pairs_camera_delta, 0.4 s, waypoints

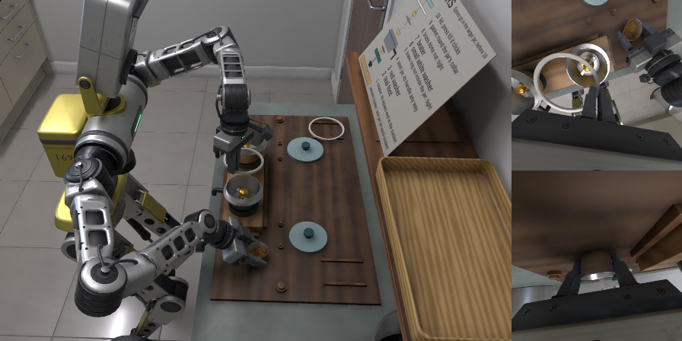R 8 218 1210, 67 44 60, -18 -69 70, 52. L -58 -8 1192, -6 77 64, -53 52 -67, 5. Base. Camera 1880, 1 -71 -70

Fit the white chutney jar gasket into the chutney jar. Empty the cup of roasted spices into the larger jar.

R: position x=+0 y=+0 z=+0 grip=-10 | L: position x=+0 y=+54 z=+1 rotation rx=-0.9 ry=-0.3 rz=+0.1 grip=-5 | base forward=+0 left=+0 turn_left=+0.0
